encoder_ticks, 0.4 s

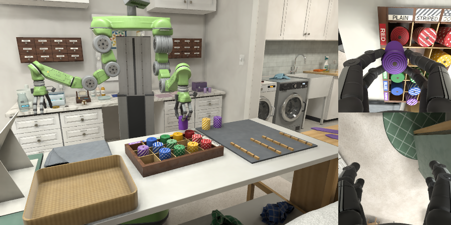R joints 73 -18 66 67 111 158 37, 180 -557 179, 0 0 -100, 100 1 0, 126, tips 18 -74 147, 18 74 147, -18 74 147, -18 -74 147. L joints 11 -17 58 76 103 165 -67, 437 286 164, 0 1 -100, 94 35 0, 34, tips 18 25 146, 18 -25 146, -18 -25 146, -18 25 146. Torso joints 780. Base. Camera 1630 76 535, -96 11 -27, 11 99 -1
2882,1845,2804,2809,3306,3848,2465,126,18,-74,147,18,74,147,-18,74,147,-18,-74,147,2178,1859,2709,2916,3223,3927,1285,34,18,25,146,18,-25,146,-18,-25,146,-18,25,146,780,0,0,2048

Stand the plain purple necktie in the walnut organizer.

2883,1845,2805,2809,3306,3849,2465,126,18,-74,147,18,74,147,-18,74,147,-18,-74,147,2022,1993,2603,2887,3237,3921,1450,20,18,17,144,18,-13,143,-18,-12,142,-18,13,143,780,0,0,2048
